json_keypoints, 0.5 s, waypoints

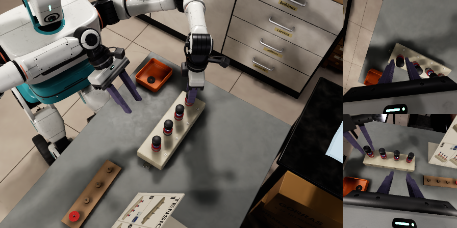R 439 66 156, 54 18 -82, 32 -95 0, 46. L 503 268 106, 0 1 -100, 79 -61 -1, 39. Base. Camera 957 -275 1135, -36 36 -86, 63 77 6
{"right": {"points": [373.9, 43.6, 254.7, 428.7, 96.7, 156.4, 449.6, 34.5, 156.3]}, "left": {"points": [503.6, 266.9, 226.0, 526.5, 249.7, 105.9, 480.1, 285.3, 106.2]}, "base": [0.0, 0.0, 0.000]}

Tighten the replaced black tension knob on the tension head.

{"right": {"points": [374.1, 43.6, 254.9, 428.9, 96.7, 156.6, 449.8, 34.5, 156.5]}, "left": {"points": [503.7, 267.2, 225.9, 530.2, 279.0, 105.8, 476.9, 254.9, 105.9]}, "base": [-0.1, 0.0, 0.000]}
